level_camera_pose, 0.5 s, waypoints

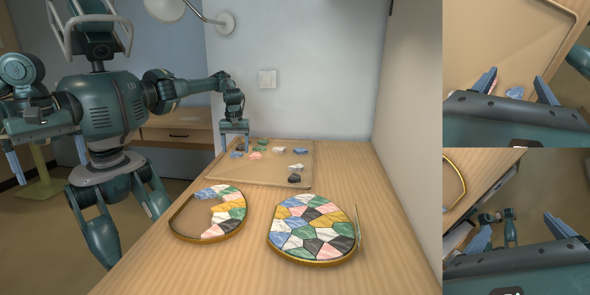R -381 215 524, 0 100 0, -71 0 -70, 110. L 30 373 980, -1 100 -1, -97 0 23, 78. Base. Camera 444, -2 35 94, 100 7 0
R405554381500600500429500430110 L508593495499600499403500523078 B500500500

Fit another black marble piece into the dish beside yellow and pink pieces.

L513594526500600499453500588078
